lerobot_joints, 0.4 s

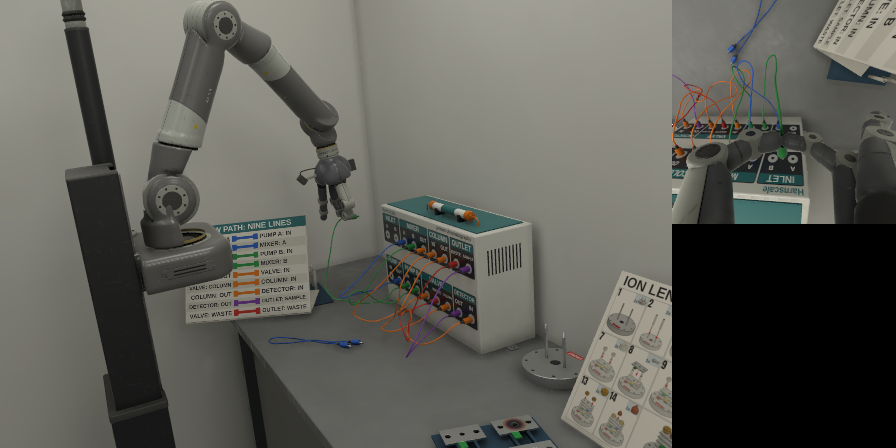R joints 6 18 26 119 -35 49 -62, 523 113 283, 12 -9 -99, 9 99 -8, 0, tips 0 -15 158, 30 111 168, 0 7 160, -30 112 166. Torso joints 960. Base. Camera -117 -1414 689, 36 90 -25, 91 -39 -11
{"j1.pos": 5.8, "j2.pos": 17.8, "j3.pos": 26.5, "j4.pos": 118.9, "j5.pos": -35.4, "j6.pos": 49.0, "j7.pos": -62.3, "grip.pos": 0, "thumb_x.pos": 0.0, "thumb_y.pos": -14.7, "thumb_z.pos": 157.7, "index_x.pos": 30.3, "index_y.pos": 111.4, "index_z.pos": 167.8, "middle_x.pos": 0.0, "middle_y.pos": 7.3, "middle_z.pos": 160.1, "ring_x.pos": -30.3, "ring_y.pos": 112.1, "ring_z.pos": 166.4, "t1.pos": 960.1, "forward.pos": 0.0, "left.pos": 0.0, "turn_left.pos": 0.0}

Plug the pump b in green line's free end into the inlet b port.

{"j1.pos": -5.1, "j2.pos": 31.5, "j3.pos": 19.9, "j4.pos": 107.4, "j5.pos": -52.6, "j6.pos": 60.4, "j7.pos": -60.6, "grip.pos": 0, "thumb_x.pos": 0.0, "thumb_y.pos": -12.7, "thumb_z.pos": 156.7, "index_x.pos": 30.3, "index_y.pos": 117.0, "index_z.pos": 163.0, "middle_x.pos": 0.0, "middle_y.pos": 2.8, "middle_z.pos": 157.7, "ring_x.pos": -30.3, "ring_y.pos": 111.8, "ring_z.pos": 166.6, "t1.pos": 960.2, "forward.pos": 0.1, "left.pos": 0.0, "turn_left.pos": 0.0}
